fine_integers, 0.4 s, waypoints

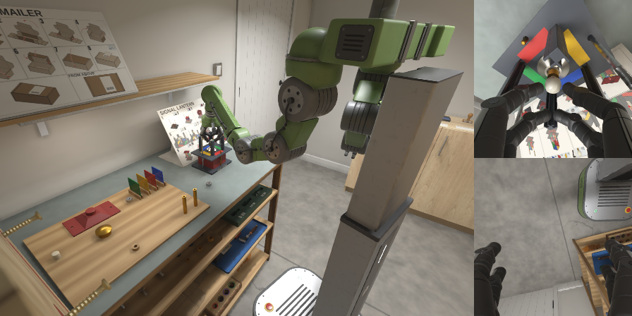R 164 -463 89, 0 0 -100, 0 100 0, 126, tips 18 -74 147, 18 74 147, -18 74 147, -18 -74 147. L 645 111 148, 32 -19 -93, 49 87 -1, 22, tips 20 19 146, 18 -19 147, -18 -9 143, -18 8 143. Base. Camera -272 745 635, 66 -58 -48, -65 -76 3
16422,-46327,8932,28,-31382,18,12610,1842,-7385,14667,1842,7367,14672,-1842,7367,14672,-1842,-7366,14673,64461,11127,14809,6958,26810,-1421,2214,1959,1881,14630,1842,-1933,14678,-1842,-924,14291,-1842,841,14298,0,0,0

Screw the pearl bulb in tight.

16390,-46326,8941,27,-31389,24,12610,1842,-7381,14669,1842,7362,14674,-1842,7362,14674,-1842,-7362,14674,64627,11625,16726,1738,27557,-411,2616,1859,2081,14630,1842,-2186,14678,-1842,-1919,14621,-1842,1952,14628,-8,-15,0
